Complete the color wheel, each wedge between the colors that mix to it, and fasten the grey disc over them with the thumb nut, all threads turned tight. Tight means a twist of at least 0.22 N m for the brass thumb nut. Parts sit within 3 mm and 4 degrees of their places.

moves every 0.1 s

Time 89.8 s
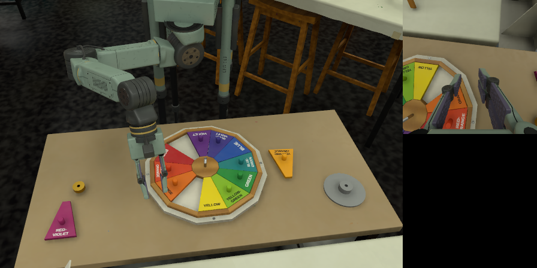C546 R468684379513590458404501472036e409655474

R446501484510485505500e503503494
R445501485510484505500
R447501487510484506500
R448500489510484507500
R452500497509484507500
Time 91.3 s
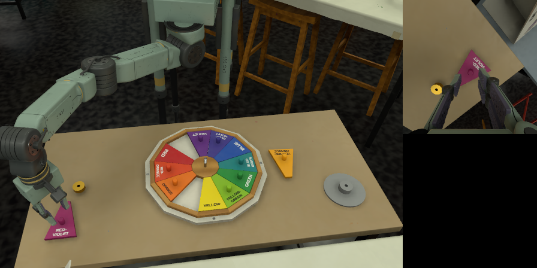C546 R410691367501600501439501420036e428651452

R500502499
hold
R500500500
hold
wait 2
R500508499
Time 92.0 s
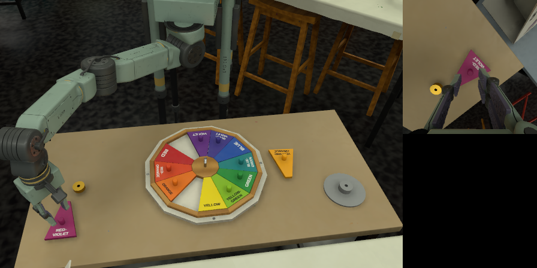C546 R410691367500600500439500420036e427651453

R500516499
R500520499
R500519500499500500492
R500515500
R500511500
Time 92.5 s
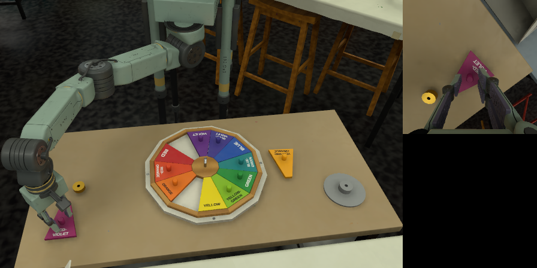C546 R410700366500600500439499420032e424655454

hold
R500501500
hold
R500500500500500500480
hold
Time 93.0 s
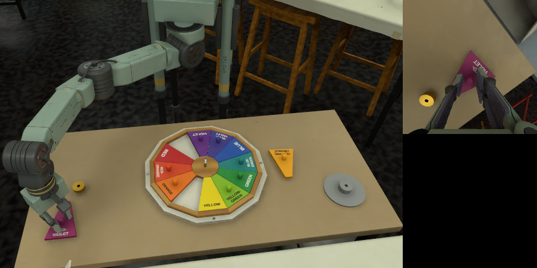C546 R410701366500600500439500420025e424656455

hold
hold
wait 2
R500500500500500500494
hold
hold
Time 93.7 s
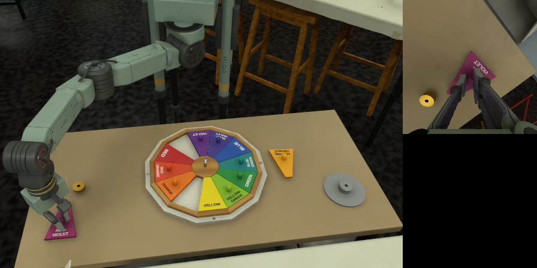C546 R410701366500600500439500420013e424656454

hold
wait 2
R501490501500501500500
R502479502500502500500
R507468506500506500500
R511464510500511500500
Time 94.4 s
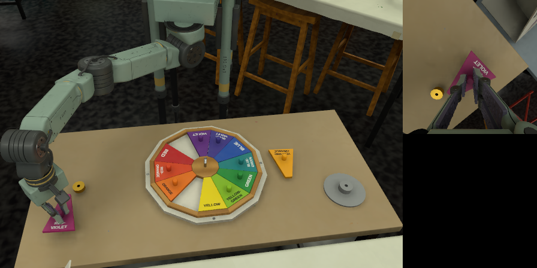C546 R412692368500600499434499424013e424652455

R515467514500516500500
R518475516500518499500
R520485517500519499500
R519491517500519500500e488490518
R518496515500519500500e490490516
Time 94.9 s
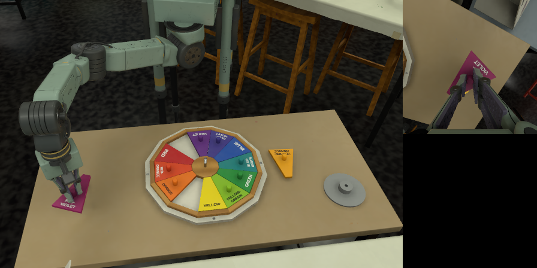C546 R421682376499600499414498450013e419646463

R517499512500519499500e493493511
R518501512500519499500
R518501513500519499500
R519500515500519499500
R519499516500519500500
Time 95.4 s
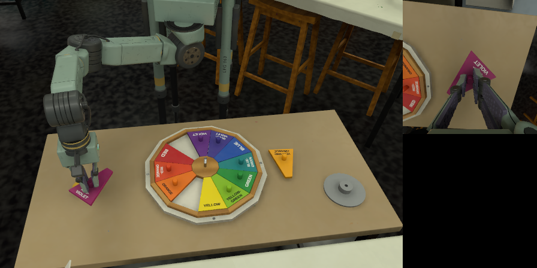C546 R431682383499600498402499482013e415643470

R520500516500519500500
R519500515500519500500
R519500515500519500500
R519499516500519500500
R520499516500519500500
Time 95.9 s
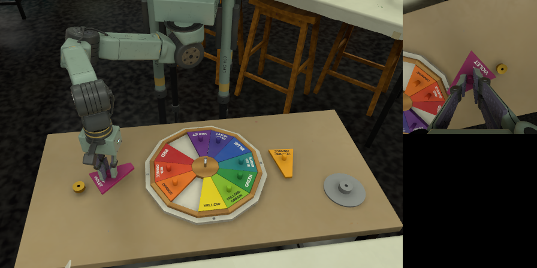C546 R441682391497600498401498517013e412640475

R519500516500519499500
R520500516500519499500
R520500517501519500500
R520500517501519500500e498500504
R519500517500519500500e498501503
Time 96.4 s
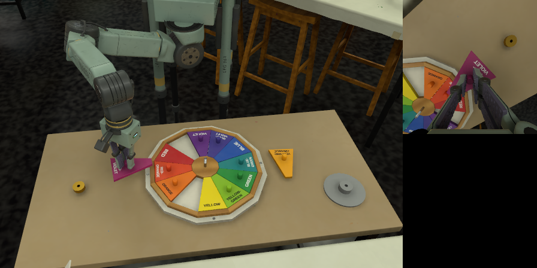C546 R452682400497600499413498550013e412637479

R520500517500519500500
R520499517501519500500
R520500517501519500500
R520500518500519500500
R520500517500519500500
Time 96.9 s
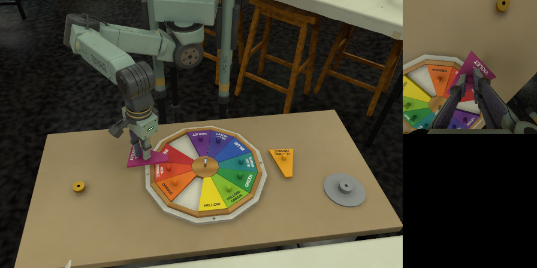C546 R462682409496600500435497576013e412633482

R520499518500519500500e501497502
R521500518500519500500
R520500518501519500500e500502498
R520500519501520500500e499505496
R520500519500519500500e500501498
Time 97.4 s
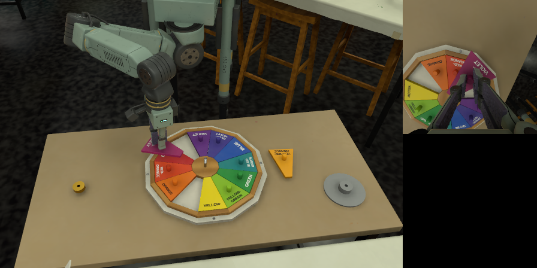C546 R473682419496600502465497594013e412632482

R520501520501519500500e503494500
R521502520501519500500e502497499
R520505519501518500500e500504496
R518508519500517500500e500503497
R515511517500515500500
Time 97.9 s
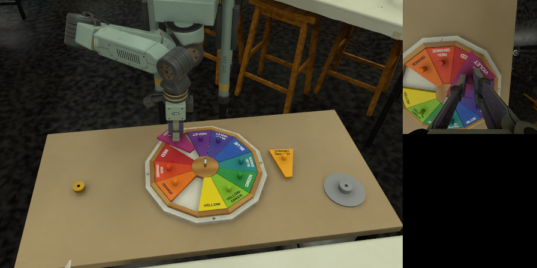C546 R483684429496600503497497600013e413632481

R514514514501513500500
R511516511501510499500
R508517508500508499500
R504515505500505500500
R502511503
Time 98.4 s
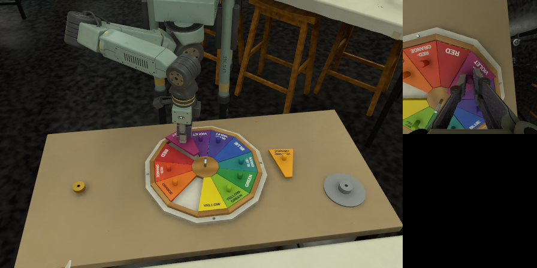C546 R487692433496600504512496599013e414631481

R501506501
R500502500
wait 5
R500500500
R500502500501501500500
R500503500502501501500
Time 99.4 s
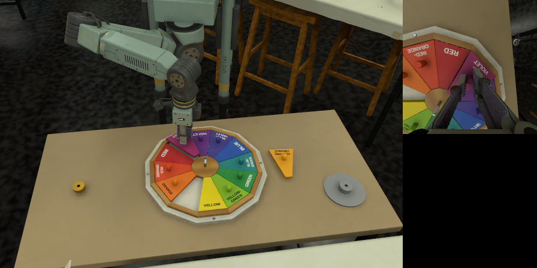C546 R487694433496600505512496599013e414631480

R500504499502500502500
R500505499502500502500
R500505500
R501504500501500501500
R501502499
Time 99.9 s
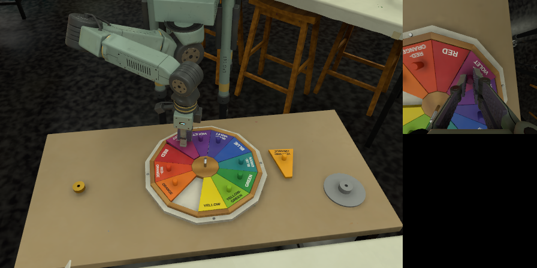C546 R487696433494599508513493599013e415631478

R501502499499500499500
R500503500496500497500
R499504501495500496500
R499505501495500496500
R499504501496500497500
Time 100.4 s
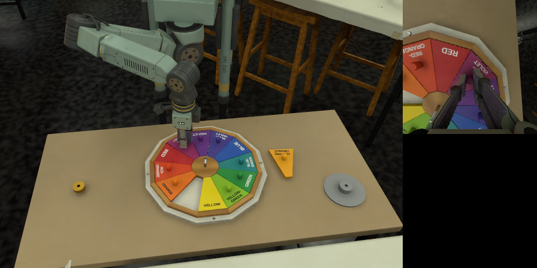C546 R487698433498600502513498599013e412633481

R500502501498500498500
hold
R500501500
hold
R500500500500500500510
R500500500500500500507
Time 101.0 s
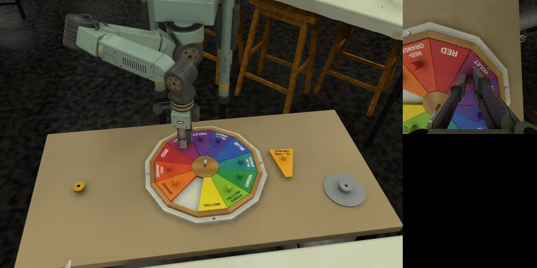C546 R487698434500600500513500599014e411634482

R500499500500500500519
hold
hold
hold
hold
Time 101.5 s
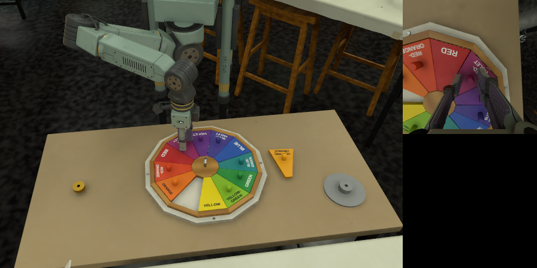C546 R487698434500600500513500599032e411634482

hold
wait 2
R502490499
R506480497500499500500
R517473493500496500500e513491485
R529472488500493500500e518500469
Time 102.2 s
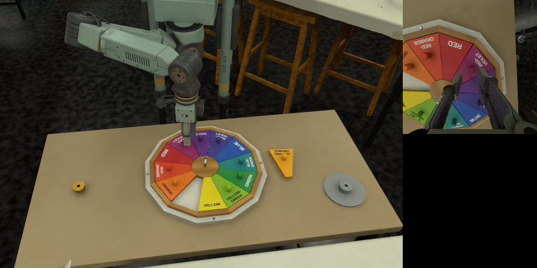C546 R492689431500600500509500600032e414631480

R540478485500491500500e525506457
R548486485500490500504e533502454
R554493486500488500500
R554498488500488500500
R555500490500488500500
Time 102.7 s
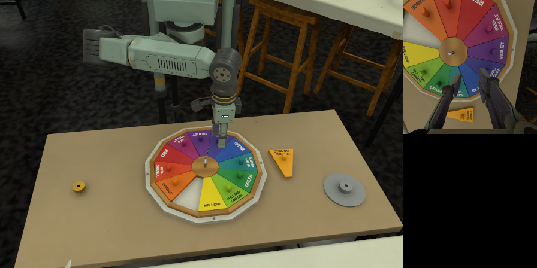C546 R518684424500600501489499599036e431630458

R557500492500488499500
R557500495499488499500e546501471
R556501497499487499500e548512469
R555502498499487500500e548519470
R551504499500487500500e547516476
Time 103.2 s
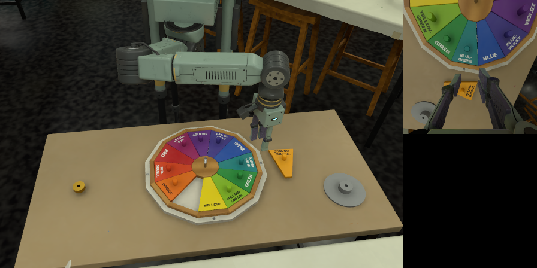C546 R547684422499600501467499594036e457633441

R545506500499489499500
R538508501499490499500
R529511501499492499500
R523512500500494499500
R513511500
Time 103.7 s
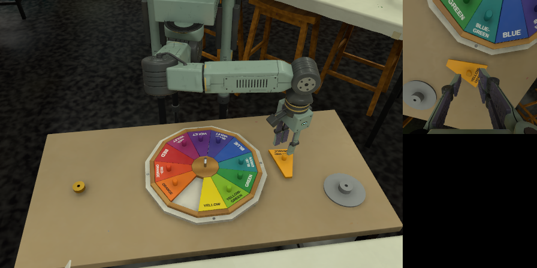C546 R563689422500600501453499588036e474637436

R506509500500499499500
R502506501499499500500
hold
R500500500
hold
hold
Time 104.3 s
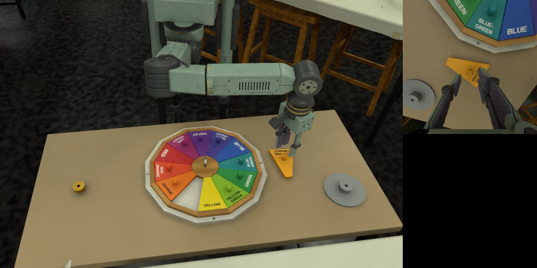C546 R564691422500600500452500588036e475638435

R500508499
R499516499
R499520500
R500518500500500499491
R500514500
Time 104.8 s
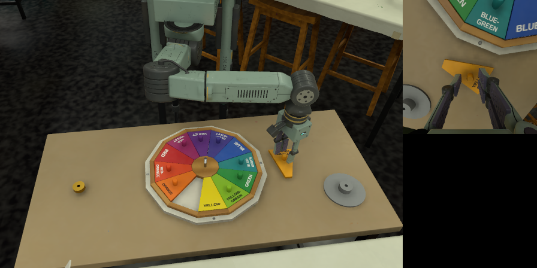C546 R564699422500600500452500588034e475641434

R500510500
R500506501
hold
R500500500
R500500500500500500480
R500500500
